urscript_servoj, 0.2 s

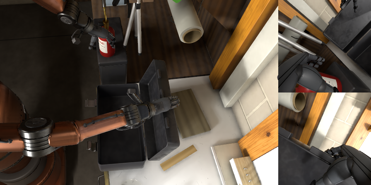R joints 11 80 31 41 -30 6 4, 797 -65 1216, 36 47 -81, 92 -6 38, 81, tips 13 -11 103, 18 89 104, 3 90 105, -11 90 102. L joints -13 31 -19 103 -34 10 24, 569 205 1274, 0 0 -100, -100 0 0, 81, tips 13 10 103, 18 -89 104, 3 -89 105, -11 -90 102. Torso joints 401. Camera 554 -517 2113, 14 49 -86, 98 -17 7
servoj([0.1902, 1.3913, 0.5473, 0.7145, -0.5213, 0.1021, 0.0639]) # right
rq_move(0) # right
set_thumb([0.013, -0.011, 0.103]) # right
set_index([0.018, 0.089, 0.104]) # right
set_middle([0.003, 0.090, 0.105]) # right
set_ring([-0.011, 0.090, 0.102]) # right
servoj([-0.2222, 0.5437, -0.3394, 1.8052, -0.5924, 0.1759, 0.4224]) # left
rq_move(0) # left
set_thumb([0.013, 0.010, 0.103]) # left
set_index([0.018, -0.089, 0.104]) # left
set_middle([0.003, -0.089, 0.105]) # left
set_ring([-0.011, -0.090, 0.102]) # left
set_torso([0.401])

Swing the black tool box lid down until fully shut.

servoj([0.2158, 1.2808, 0.4660, 0.9469, -0.4902, -0.0484, 0.1158]) # right
set_thumb([0.013, -0.011, 0.104]) # right
servoj([-0.2234, 0.5428, -0.3406, 1.8067, -0.5928, 0.1751, 0.4229]) # left
